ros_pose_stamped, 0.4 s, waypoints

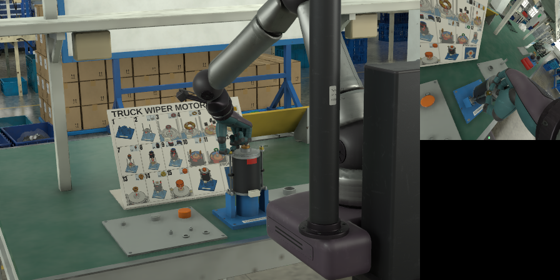R 559 63 178, 1 -1 -100, 56 -83 2, 5, tips 17 32 106, 19 61 108, 7 43 70, -10 41 62, -22 40 56. Base. Camera -1074 771 662, 90 -36 -24, -38 -93 -3
pose: {position: {x: 0.5593, y: 0.0627, z: 0.1781}, orientation: {x: 0.957, y: 0.291, z: 0.003, w: 0.008}}
gripper: {position: 0.0051}
thumb: {thumb_x: 0.0175, thumb_y: 0.0320, thumb_z: 0.1061}
index: {index_x: 0.0186, index_y: 0.0607, index_z: 0.1077}
middle: {middle_x: 0.0067, middle_y: 0.0434, middle_z: 0.0695}
ring: {ring_x: -0.0098, ring_y: 0.0408, ring_z: 0.0620}
little: {little_x: -0.0217, little_y: 0.0402, little_z: 0.0562}
base: {forward: 0.0000, left: 0.0000, turn_left: 0.000}

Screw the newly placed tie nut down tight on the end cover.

pose: {position: {x: 0.5611, y: 0.0617, z: 0.1804}, orientation: {x: 0.826, y: 0.564, z: 0.004, w: 0.007}}
gripper: {position: 0.0059}
thumb: {thumb_x: 0.0175, thumb_y: 0.0321, thumb_z: 0.1066}
index: {index_x: 0.0176, index_y: 0.0624, index_z: 0.1077}
middle: {middle_x: 0.0068, middle_y: 0.0434, middle_z: 0.0735}
ring: {ring_x: -0.0098, ring_y: 0.0408, ring_z: 0.0650}
little: {little_x: -0.0212, little_y: 0.0391, little_z: 0.0588}
base: {forward: 0.0002, left: -0.0001, turn_left: 0.000}
